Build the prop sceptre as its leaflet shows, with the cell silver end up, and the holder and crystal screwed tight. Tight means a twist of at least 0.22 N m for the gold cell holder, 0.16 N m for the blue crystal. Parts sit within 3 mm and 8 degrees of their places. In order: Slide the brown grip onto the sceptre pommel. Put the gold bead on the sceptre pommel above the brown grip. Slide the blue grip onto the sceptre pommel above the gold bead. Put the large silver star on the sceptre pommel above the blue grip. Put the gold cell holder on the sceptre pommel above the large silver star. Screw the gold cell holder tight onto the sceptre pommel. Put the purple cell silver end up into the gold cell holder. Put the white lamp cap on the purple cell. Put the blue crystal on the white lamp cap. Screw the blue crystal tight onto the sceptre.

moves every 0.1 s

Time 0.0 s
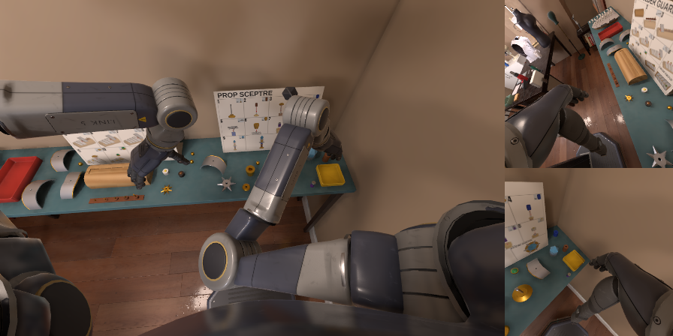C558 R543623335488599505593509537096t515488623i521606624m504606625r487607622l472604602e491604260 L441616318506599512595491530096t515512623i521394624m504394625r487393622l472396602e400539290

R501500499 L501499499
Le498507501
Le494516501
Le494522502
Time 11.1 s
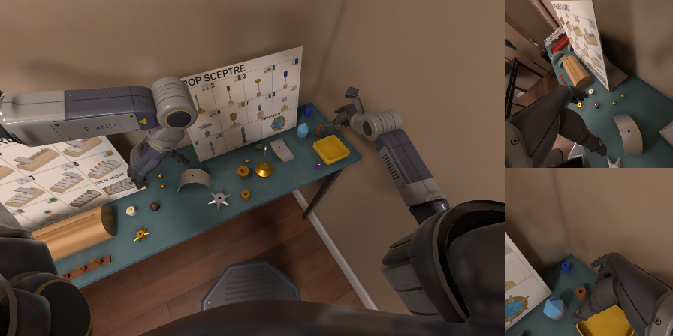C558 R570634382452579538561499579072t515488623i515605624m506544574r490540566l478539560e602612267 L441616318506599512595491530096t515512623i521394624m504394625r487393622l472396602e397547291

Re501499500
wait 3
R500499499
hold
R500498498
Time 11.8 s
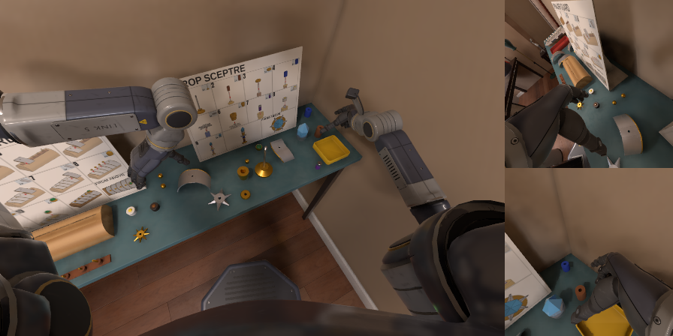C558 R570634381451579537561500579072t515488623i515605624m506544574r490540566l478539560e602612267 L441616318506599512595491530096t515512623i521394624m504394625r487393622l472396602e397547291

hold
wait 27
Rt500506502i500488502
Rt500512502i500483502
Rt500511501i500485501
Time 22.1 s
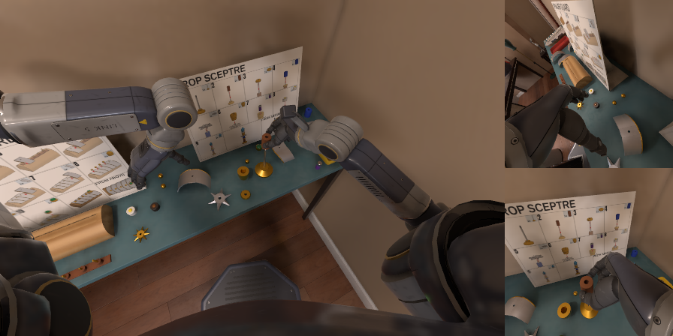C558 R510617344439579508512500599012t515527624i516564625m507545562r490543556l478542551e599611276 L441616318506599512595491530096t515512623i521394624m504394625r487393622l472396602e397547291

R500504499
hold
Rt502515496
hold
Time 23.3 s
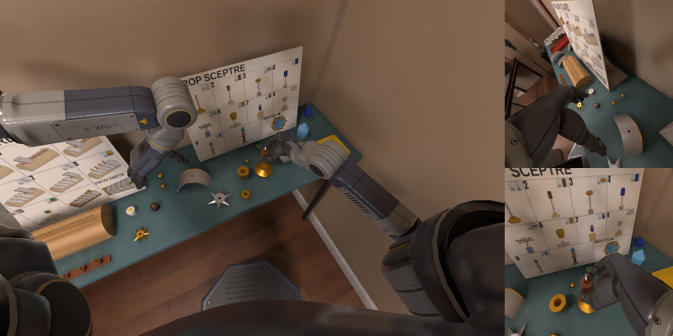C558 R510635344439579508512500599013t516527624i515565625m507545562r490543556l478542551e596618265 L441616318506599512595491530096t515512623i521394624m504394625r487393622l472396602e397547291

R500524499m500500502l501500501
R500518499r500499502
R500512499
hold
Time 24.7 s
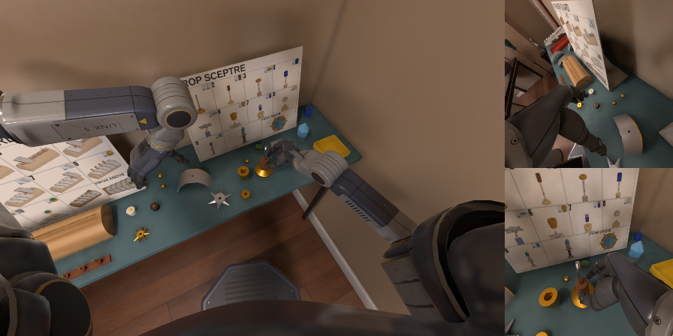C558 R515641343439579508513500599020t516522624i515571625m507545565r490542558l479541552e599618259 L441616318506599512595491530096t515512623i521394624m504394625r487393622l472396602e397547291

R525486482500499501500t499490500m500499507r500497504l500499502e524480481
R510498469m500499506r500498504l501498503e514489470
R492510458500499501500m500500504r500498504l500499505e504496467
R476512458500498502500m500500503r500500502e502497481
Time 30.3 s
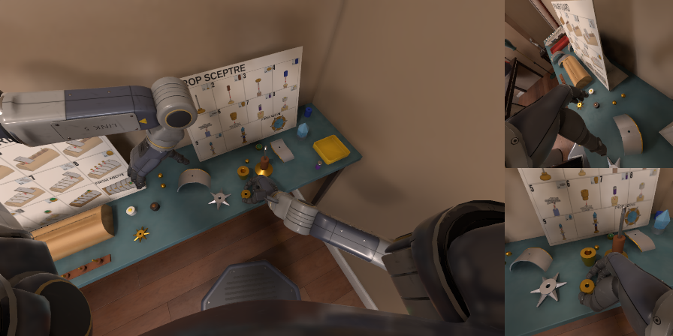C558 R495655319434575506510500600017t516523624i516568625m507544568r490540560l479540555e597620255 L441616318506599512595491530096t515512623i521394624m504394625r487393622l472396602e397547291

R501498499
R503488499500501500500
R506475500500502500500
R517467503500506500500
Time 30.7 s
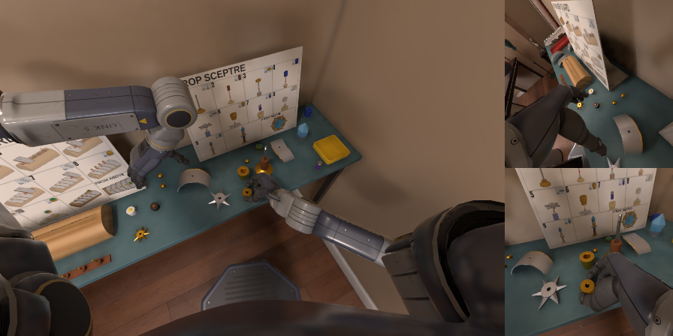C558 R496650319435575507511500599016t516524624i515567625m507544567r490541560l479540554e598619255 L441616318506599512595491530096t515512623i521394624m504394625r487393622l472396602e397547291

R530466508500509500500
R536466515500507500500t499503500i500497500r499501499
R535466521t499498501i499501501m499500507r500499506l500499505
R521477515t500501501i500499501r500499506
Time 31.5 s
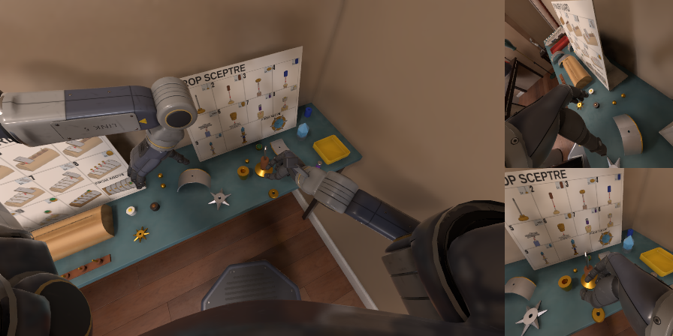C558 R512633327436575513520500598005t515531624i516559626m506544574r490540566l478539559e607610256 L441616318506599512595491530096t515512623i521394624m504394625r487393622l472396602e397547291

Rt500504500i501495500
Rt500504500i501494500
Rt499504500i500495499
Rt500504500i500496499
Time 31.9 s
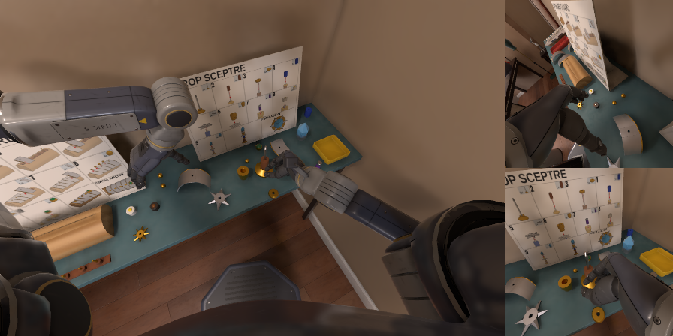C558 R512633327436575513520500598000t515536624i517554626m506543574r490540566l478539559e607610256 L441616318506599512595491530096t515512623i521394624m504394625r487393622l472396602e397547291

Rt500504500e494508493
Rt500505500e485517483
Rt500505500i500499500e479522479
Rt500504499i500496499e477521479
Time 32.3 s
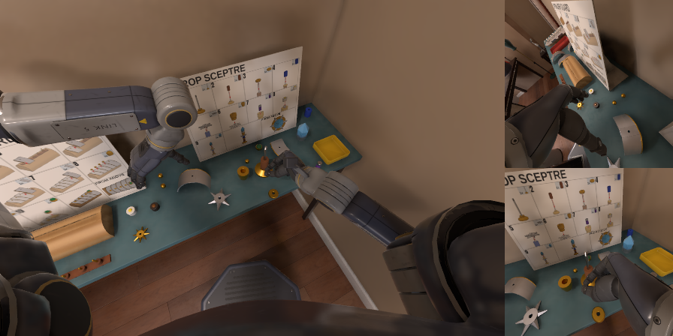C558 R512633327435575513520500598000t515540625i516552626m506543574r490540566l478539559e602616250 L441616318506599512595491530096t515512623i521394624m504394625r487393622l472396602e397547291

Rt501505498i501494498m500500497r500501498l500500499e475520480
R500500499500499500500r500500498l500500498e478516483
R503501499500495500500t500497500i500503501m500500498e499500496
R506503500500491500500t500483501i499518502m500500501r500500501l501500501e523483509
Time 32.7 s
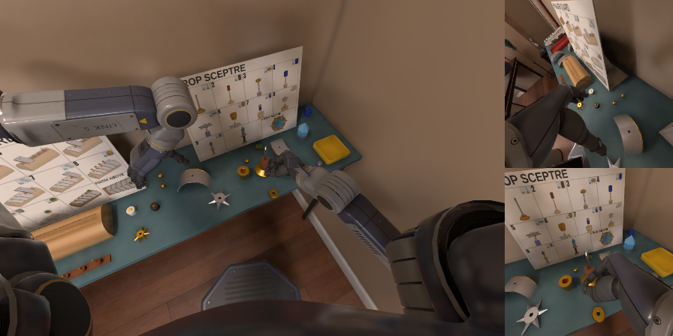C558 R513634327435575511517500598000t515539624i517552626m506543572r490540564l478539558e596621243 L441616318506599512595491530096t515512623i521394624m504394625r487393622l472396602e397547291

R508506500500488500500t500474500i498528500m500500502r500500502e534471516
R510507501500485500500t500477500m500500502e536465518
R511506501500483500500t500487499i499515497l500500501e535459521
R511506501500483500500e533454525
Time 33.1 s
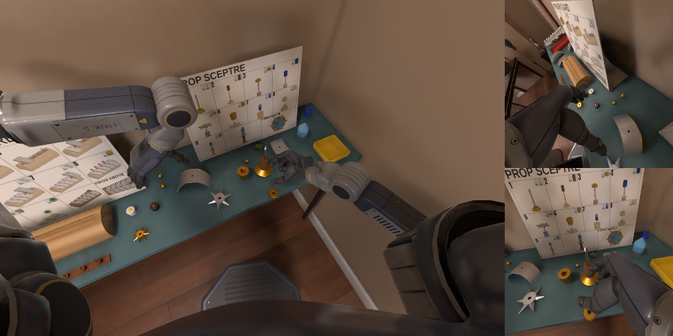C558 R516636327435576499499500600030t515515625i515577626m506543574r490540566l479539559e610606251 L441616318506599512595491530096t515512623i521394624m504394625r487393622l472396602e397546291

R510506500500484500500e526454527
R510507501500484500500e520455528
R511507502500484500500e512467523
R511506502501484500500e502490512
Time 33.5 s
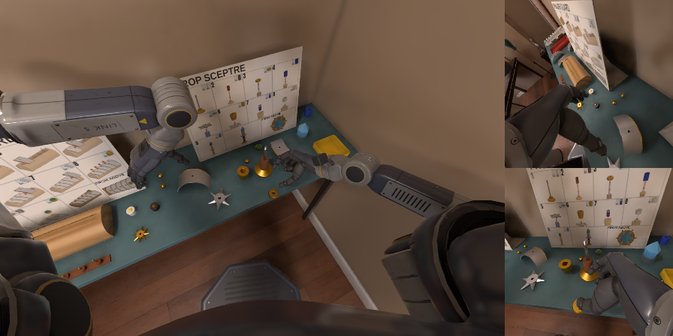C558 R521640328438576481471501596034t515513624i515581625m506543574r490540566l479539560e619588262 L441616318506599512595491530096t515512623i521394624m504394625r487393622l472396602e397547291

R509505501501483500500e496508504
R508506499500482500500e493514504
R508506499500483500500e493513507
R507505500500485500500e494510509
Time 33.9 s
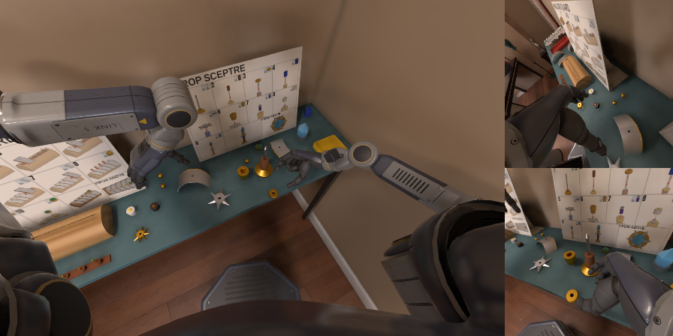C558 R526643328445576466448500585034t515513624i515581625m506543574r490540566l479539560e617592264 L441616318506599512595491530096t515512623i521394624m504394625r487393622l472396602e397547291

R505504500500489500500e495506508
R504502499500493500500e497503506
R502501499501496500500e498501504
hold
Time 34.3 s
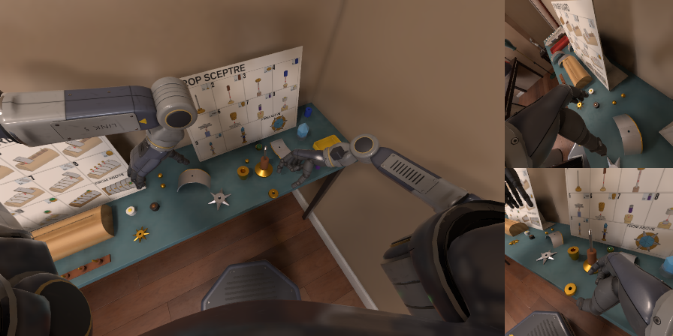C558 R528644328449577460438500578034t515513624i515581625m506543574r490540566l479539560e616594266 L441616318506599512595491530096t515512623i521394624m504394625r487393622l472396602e397547291

R500500499500500500500
hold
hold
R499499499
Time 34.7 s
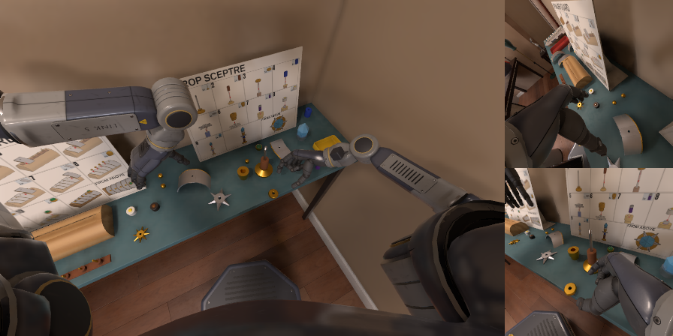C558 R528644328449576460438500578034t515513624i515581625m506543574r490540566l479539560e615594266 L441616318506599512595491530096t515512623i521394624m504394625r487393622l472396602e397547291

R494502495
R485508488
R480514483
R479516482
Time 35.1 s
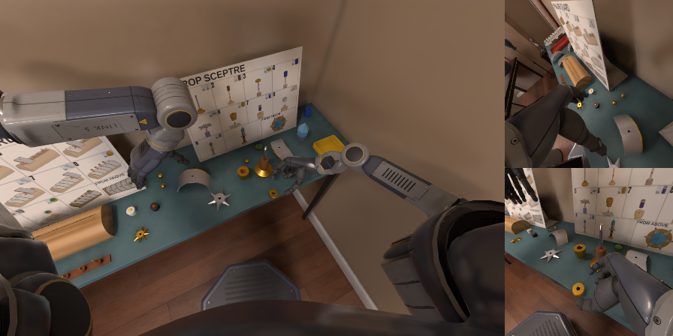C558 R521649323449576460438500578034t515513624i515581625m506543574r490540566l479539560e615596266 L441616318506599512595491530096t515512623i521394624m504394625r487393622l472396602e397547291

R483517486
R490517492e496507502
R496514497
hold
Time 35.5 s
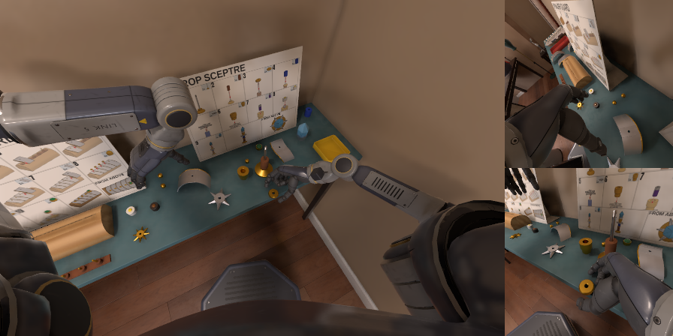C558 R518655320449576460438500578034t515513624i515581625m506543574r490540566l479539560e613599266 L441616318506599512595491530096t515512623i521394624m504394625r487393622l472396602e397547291

hold
hold
Rt500507500i500495500
hold
Ri500495500
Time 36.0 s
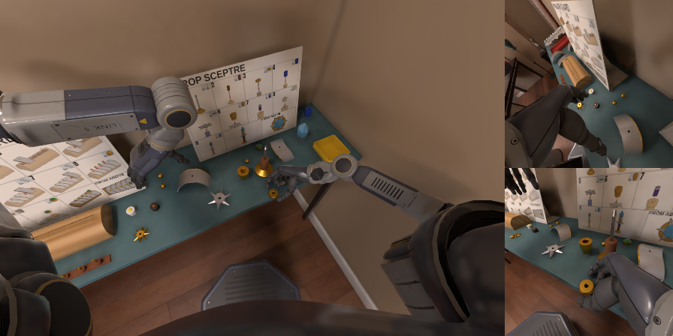C558 R518655320449576460438500578027t515519624i515577625m506543574r490540566l479539560e613599266 L441616318506599512595491530096t515512623i521394624m504394625r487393622l472396602e397546291

Rt500504500i500495500
Rt500503500i500494500
Rt500503500i500494500
Rt500504500i500494500
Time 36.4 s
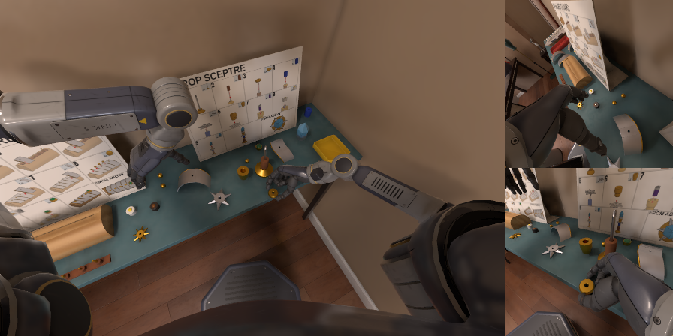C558 R518655320449576460438500578020t515522624i515571626m506543574r490540566l479539560e613599266 L441616318506599512595491530096t515512623i521394624m504394625r487393622l472396602e397546291

Rt500504500i500494500
Rt500500499i500498500
Rt500504499i501494499l500500499
R500500498t500509498i501491497m500500497r500500497l500500497
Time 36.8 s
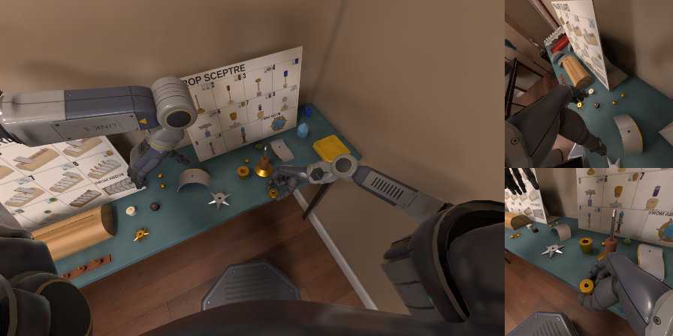C558 R518655320449576460438500578018t515523624i515569626m506543574r490540566l479539559e613599266 L441616318506599512595491530096t515512623i521394624m504394625r487393622l472396602e397547291

Rt501511498i501490497l501500497
Rt501509498i501492498m500500497r500500497
Rt501506499i501496499m500500497r500500497l501501498
Rm500500497l500500498
Ri500495499m500500497r500501498l500500498
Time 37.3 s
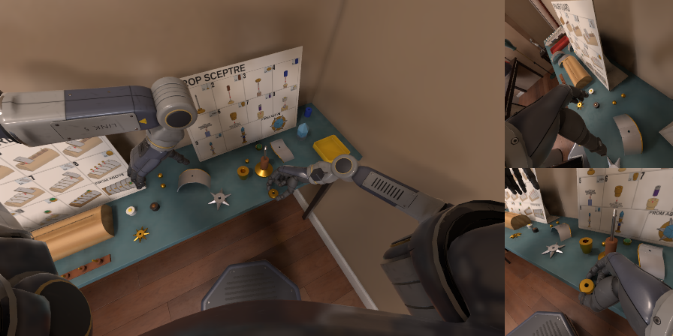C558 R518655320449576460438500578018t515523624i516569625m506543569r490540561l479540555e613599266 L441616318506599512595491530096t515512623i521394624m504394625r487393622l472396602e397547291

Rt500505499m500501498l500501498
R500493500500501499500
R501480502500502499500
R504472506500506500500
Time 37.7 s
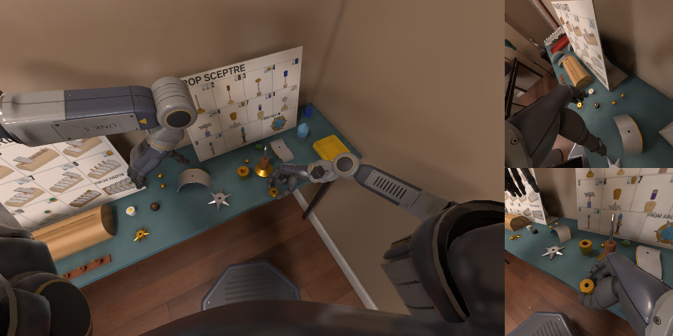C558 R518651321449577461439500579018t515523624i515569625m506544567r491541560l479541554e614597266 L441616318506599512595491530096t515512623i521394624m504394625r487393622l472396602e397546291

R508472511500512500500
R509472516500516500500e511477499
R507469520500518500500e511472505
R504465524500518500500e509469511
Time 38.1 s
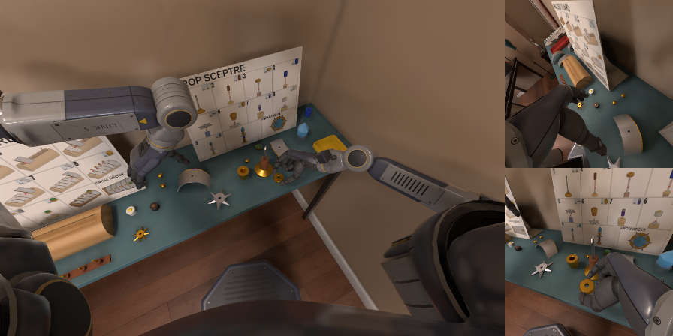C558 R521639328442577473458501591018t515523624i515569625m506544567r491541560l479541553e619587266 L441616318506599512595491530096t515512623i521394624m504394625r487393622l472396602e397547291

R501462526500518500500e506468516
R499461527500517500500e503473517
R498461528500517501500t501506499r499501499e499482517
R499466526500515501500t501505499e497490515
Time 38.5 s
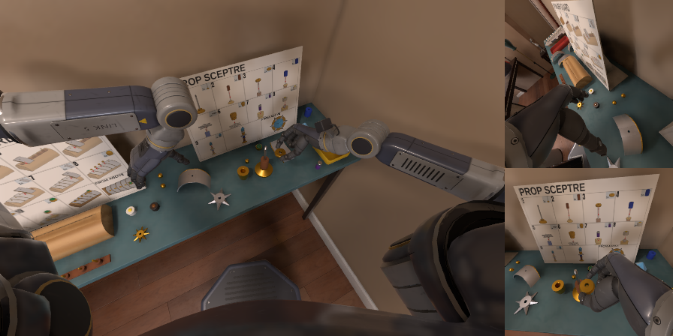C558 R521622341437577488482500598018t515523624i515569625m506544567r490541560l479541553e620575273 L441616318506599512595491530096t515512623i521394624m504394625r487393622l472396602e397546291

R499475521500512500500e497495513
R499485513500508500500
R499494505
hold
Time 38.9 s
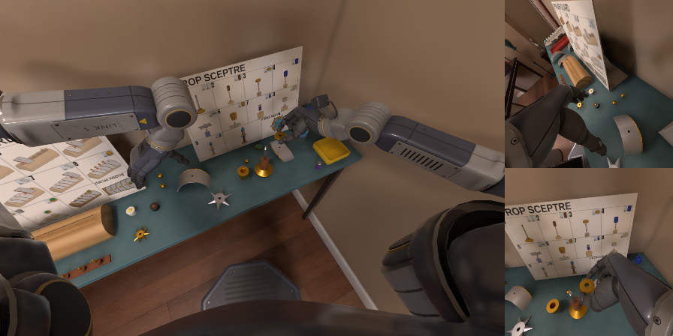C558 R521615348436577496494500600018t516523624i515569625m506544567r490542559l479541553e619574277 L441616318506599512595491530096t515512623i521394624m504394625r487393622l472396602e397546291

hold
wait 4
R499500499
hold
R500500498
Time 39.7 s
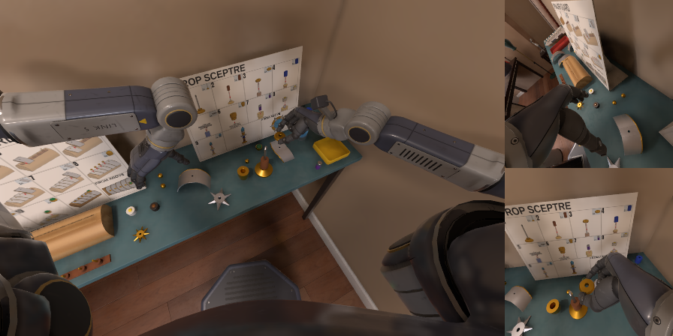C558 R520615348436577496494500600018t516523624i515569625m506544567r490542559l479541553e619574277 L441616318506599512595491530096t515512623i521394624m504394625r487393622l472396602e397546291

Rt499505499l500500501
R494501496
R483503493
R477505490
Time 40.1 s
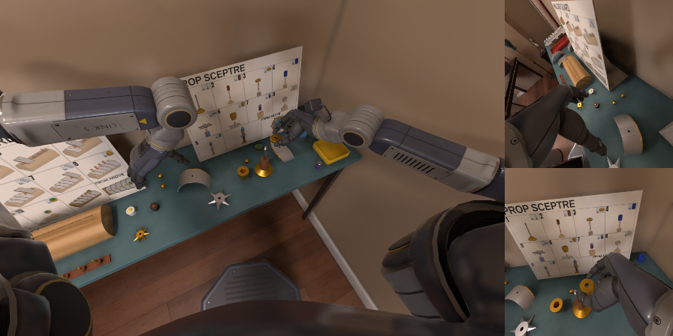C558 R516616346436577496494500600018t515523624i515569625m506544567r490542559l478541554e618577278 L441616318506599512595491530096t515512623i521394624m504394625r487393622l472396602e397547291

R477507490
R483509492
R492509495
R498508498
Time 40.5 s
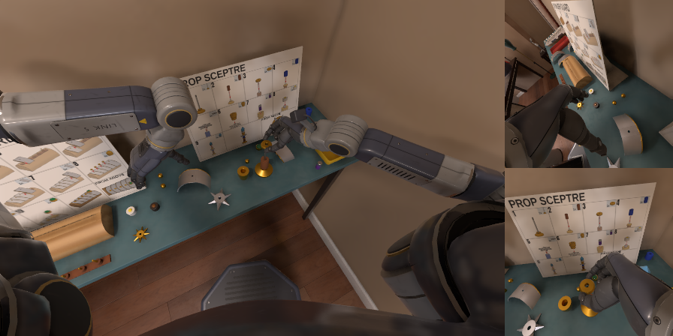C558 R510620343436577496494501600018t515523624i515569625m506544567r490542559l478541554e614584281 L441616318506599512595491530096t515512623i521394624m504394625r487393622l472396602e397546291

R500508499e499503500
R500506499e500501500
R500503499
hold
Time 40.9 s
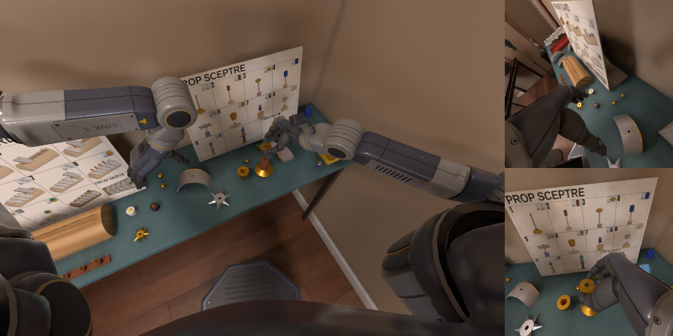C558 R510622343436577496494500600018t515523624i515569625m506544567r490542559l478541554e614585281 L441616318506599512595491530096t515512623i521394624m504394625r487393622l472396602e397546291

hold
R500512499
R500524499
R500528499
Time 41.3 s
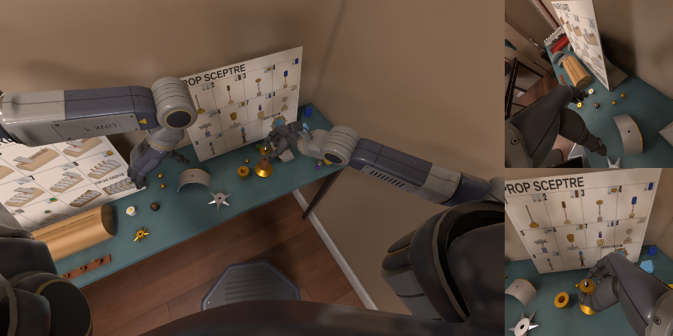C558 R510629344436577496494500600018t515523624i515569625m506544567r490542559l478541554e613589279 L441616318506599512595491530096t515512623i521394624m504394625r487393622l472396602e397547291

R500527499
R500521499e497510496
R500514498t501505499e498505499
R500506498
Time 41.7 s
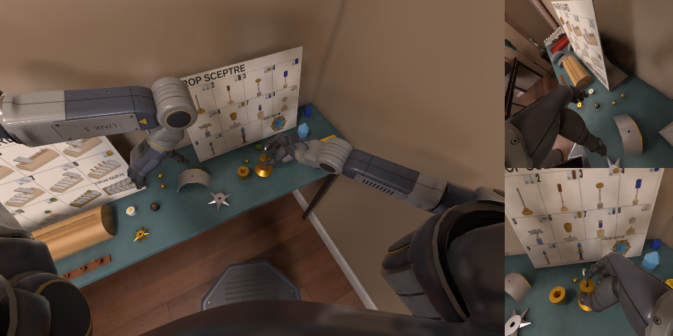C558 R510638343436577496494500600018t515524624i515569625m506544567r490542559l478541554e612593277 L441616318506599512595491530096t515512623i521394624m504394625r487393622l472396602e397546291

hold
R500499499
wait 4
R500499500
hold
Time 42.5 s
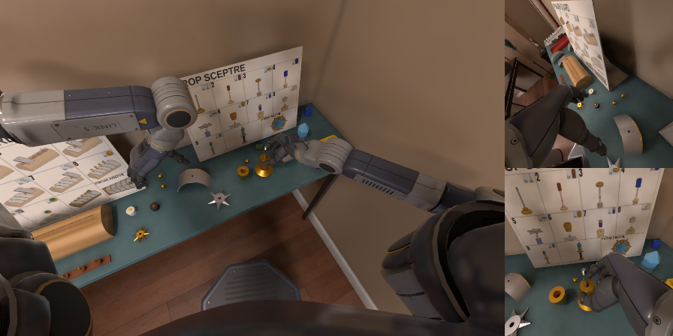C558 R510638344436577496494500600018t515524624i515569625m506544567r490542559l478541554e612594277 L441616318506599512595491530096t515512623i521394624m504394625r487393622l472396602e397546291

R500499499
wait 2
R500499499t500502500i500497500
R501499499t499500500i500499500
R502498499500501500500t500498500i500501500
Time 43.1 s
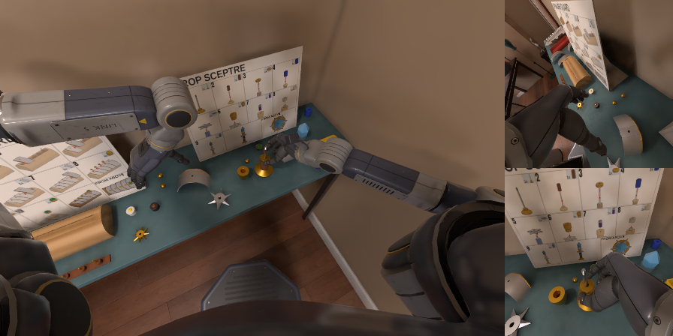C558 R511637344436577496494500600019t515523624i515570625m506544567r490542559l478541554e612593277 L441616318506599512595491530096t515512623i521394624m504394625r487393622l472396602e397546291

R504497499t500497500i500503500
R512491499t500496500i500504500
R521484500t500493500i500508500m500500502r500499502l500499501
R530479502501502501500i500507500m500499504r500500502l500500502
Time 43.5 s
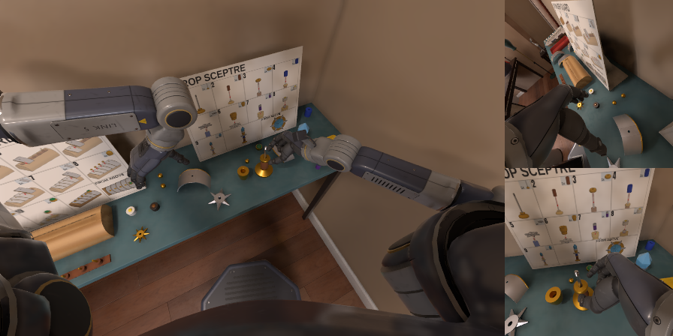C558 R516634344436577497495501600026t515518624i515575625m506544567r490542560l478541554e615588275 L441616318506599512595491530096t515512623i521394624m504394625r487393622l472396602e397546291

R535477505501505501500m500499505r500501503l500500502
R535478509500510502500m500500505r500500503l500500502e512479482
R532481514500515503500t500499500m500500503r500500502e505498482
R529485523500518503500m500500502r500500502l500500502e499513488
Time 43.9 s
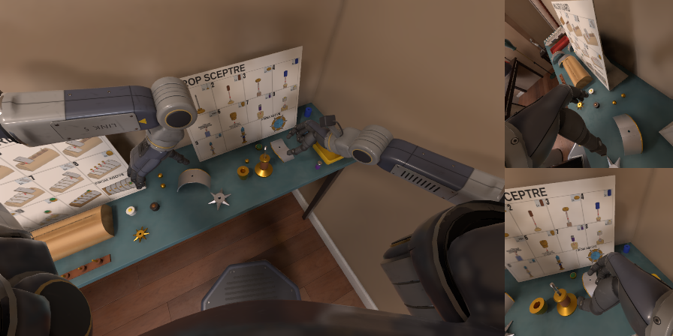C558 R531625349434575507510500599032t515515624i515579625m506544573r490541563l478540557e621580267 L441616318506599512595491530096t515512623i521394624m504394625r487393622l472396602e397546291

R528489532500519503500r500500502e495516499
R527492540501519503500l501500501e492516509
R525494545501518502500r500499501
R523495547501518502500l501499501
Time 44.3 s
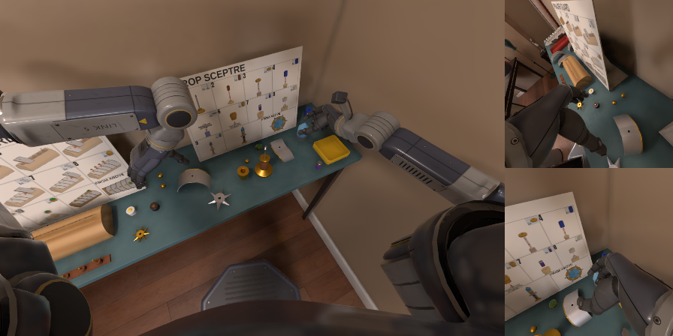C558 R543621367435572525537501593032t515514624i515579625m506543574r490541565l478540558e618587269 L441616318506599512595491530096t515512623i521394624m504394625r487393622l472396602e397547291

R522496547502517502500r500499501
R522500546502518502500e484514524
R523506545502519502500e482514525
R522513540503519502500e478520521
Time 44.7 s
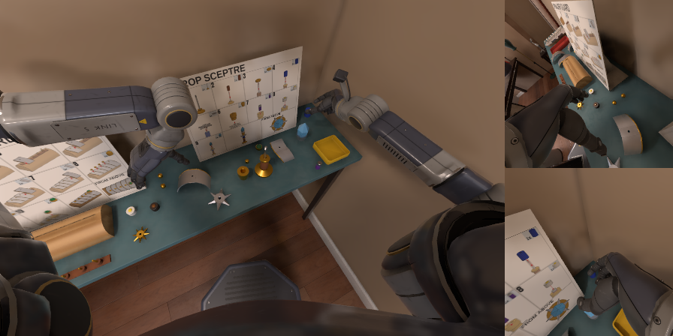C558 R552620385441569541557501582032t515514624i515579625m506543574r490540566l479539559e611593279 L441616318506599512595491530096t515512623i521394624m504394625r487393622l472396602e397547291

R521521534503519502500e475525517
R518532525503518502500e473530510
R515540515503517501500e473532504
R511536507502514501500
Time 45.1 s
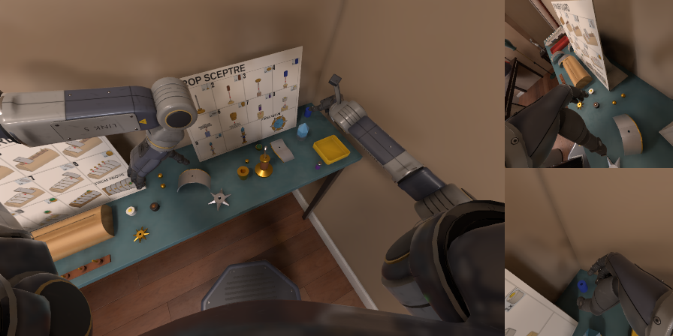C558 R561631400452566558577501563032t515514624i515579625m506543574r490540566l479539559e601605283 L441616318506599512595491530096t515512623i521394624m504394625r487393622l472396602e397547290

R507527502502510500500
R503515500
R500505499
hold
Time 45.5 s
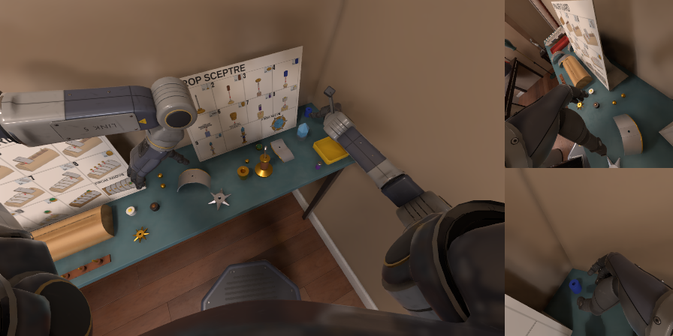C558 R564641402459564565584500554032t515514624i515579625m506543574r490540566l479539559e596610283 L441616318506599512595491530096t515512623i521394624m504394625r487393622l472396602e397546290

hold
hold
R497506506i500499500
R494513513500501501500t500505500i500495500m500500499r500500499
R493515516t500502500i500498500m500500501r501500500
